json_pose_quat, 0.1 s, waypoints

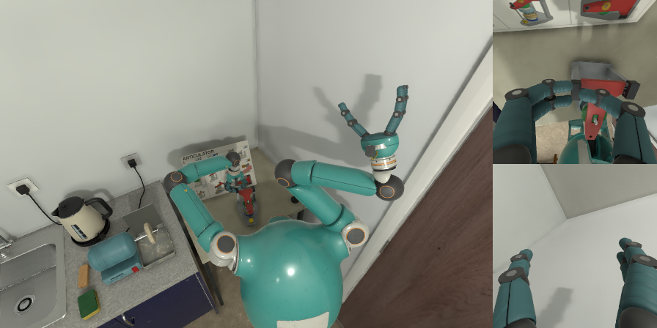R 129 -207 1682, 63 14 77, -56 -61 56, 126, tips 0 -75 146, 12 74 147, -12 74 147. L 463 154 981, 0 0 -100, 6 -100 0, 8, tips 0 14 130, 12 -11 130, -12 -11 130. Base. Camera -383 168 2045, 69 -6 -72, -14 -99 -5
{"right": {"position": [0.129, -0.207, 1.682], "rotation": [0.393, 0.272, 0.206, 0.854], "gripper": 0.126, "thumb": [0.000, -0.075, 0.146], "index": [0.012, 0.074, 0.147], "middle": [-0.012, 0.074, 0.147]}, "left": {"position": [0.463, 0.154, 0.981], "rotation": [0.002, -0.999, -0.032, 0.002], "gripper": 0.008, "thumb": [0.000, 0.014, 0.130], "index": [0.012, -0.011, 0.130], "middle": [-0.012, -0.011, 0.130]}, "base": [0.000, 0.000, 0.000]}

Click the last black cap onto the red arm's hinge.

{"right": {"rotation": [0.391, 0.274, 0.208, 0.854]}, "left": {"position": [0.463, 0.155, 0.978], "rotation": [-0.017, -1.000, -0.009, -0.002], "gripper": 0.000, "thumb": [0.000, 0.006, 0.126], "index": [0.012, -0.004, 0.126], "middle": [-0.012, -0.004, 0.126]}}
